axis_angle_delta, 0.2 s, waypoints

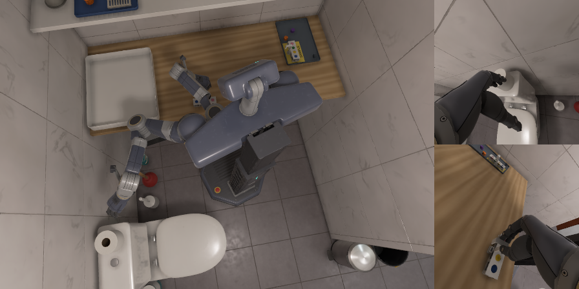R 405 29 939, 1 -1 -100, -35 -94 0, 7, tips 14 34 125, 24 55 126, 6 57 125, -10 43 56, -22 42 51. L 6 642 1013, 0 0 -100, 22 -97 0, 96, tips 15 12 123, 21 -106 124, 4 -106 125, -13 -107 122, -28 -104 102. Base. Camera -267 290 2205, 25 -13 -96, -46 -89 0

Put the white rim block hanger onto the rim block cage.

right position: 0.1 -0.3 -0.9; rotation: -0.04 0.04 -1.00 1.5; gripper: 0.0; thumb: 0.2 1.4 -0.4; index: -0.2 -0.8 -0.3; middle: -0.1 -0.5 -0.3; ring: 0.0 0.0 0.0; little: 0.1 -0.1 0.0
left position: 0.0 0.0 0.0
base: 0.0 0.0 0.0
